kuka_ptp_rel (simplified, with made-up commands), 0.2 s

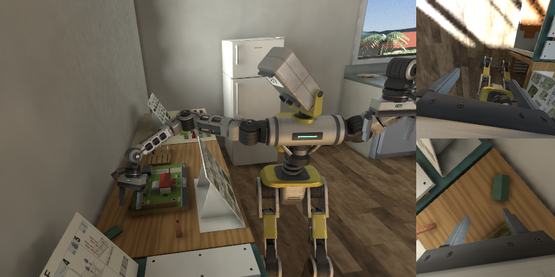R joints 72 114 -95 73 -63 52 -33, 212 -731 893, 37 -11 -92, -29 -96 0, 74. L joints 155 46 -110 110 141 -103 62, 289 181 1208, 0 0 -100, 0 -100 0, 110. Torso joints 387. Base. Camera 1050 -318 1540, -92 -8 -39, -6 100 -5

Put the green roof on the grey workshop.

R: PTP_REL {A1 0.00, A2 -1.81, A3 0.59, A4 -2.88, A5 0.32, A6 0.53, A7 0.14}
L: PTP_REL {A1 -0.03, A2 -0.08, A3 0.00, A4 -0.05, A5 0.00, A6 0.02, A7 0.00}
